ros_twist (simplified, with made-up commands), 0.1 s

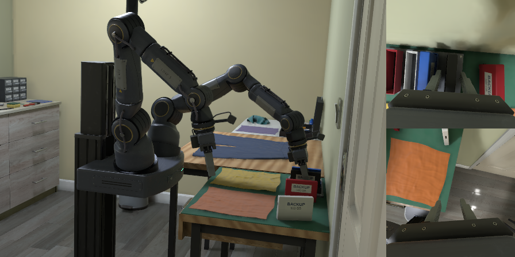R 375 -331 952, 20 6 -98, 30 -95 0, 46. L 661 59 855, 31 0 -95, 0 -100 0, 46. Base. Camera 654 -1681 1305, -24 96 -16, 97 25 5

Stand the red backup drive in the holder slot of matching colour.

right_twist: {linear: {x: 0.000, y: 0.000, z: 0.000}, angular: {x: 0.00, y: 0.00, z: 0.00}}
right_gripper: {position: 0.046}
left_twist: {linear: {x: -0.004, y: -0.009, z: 0.127}, angular: {x: 0.00, y: 0.00, z: 0.00}}
left_gripper: {position: 0.046}
cmd_vel: {linear: {x: 0.000, y: 0.000}, angular: {z: 0.00}}
